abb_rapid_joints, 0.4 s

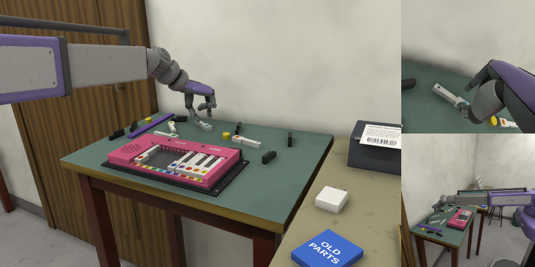R joints -3 81 228 -37 -51 57, 867 -41 902, 10 -9 -99, 78 -61 13, 10, tips 15 26 122, 15 67 122, 7 36 86, -9 32 78, -19 32 70. Torso joints 694. Base. Camera 31 -453 1214, 83 42 -37, 43 -90 -7
MoveAbsJ [-2.5,81.3,228.2,-36.5,-50.6,56.5], vmax, fine, tool0;
g_MoveTo 10.2;
Set_thumb [15.1,26.4,122.0];
Set_index [15.4,66.8,122.4];
Set_middle [6.6,36.4,86.5];
Set_ring [-9.0,31.8,78.0];
Set_little [-18.5,32.5,69.9];
Set_torso [694.1];
Set_base [0.0,0.0,0.0];

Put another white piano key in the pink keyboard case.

MoveAbsJ [-2.6,80.3,228.4,-37.2,-49.7,57.6], vmax, fine, tool0;
g_MoveTo 10.9;
Set_thumb [15.2,26.2,122.0];
Set_index [15.4,67.3,122.4];
Set_middle [6.6,36.1,86.7];
Set_ring [-9.0,31.4,77.3];
Set_little [-18.2,32.6,69.8];
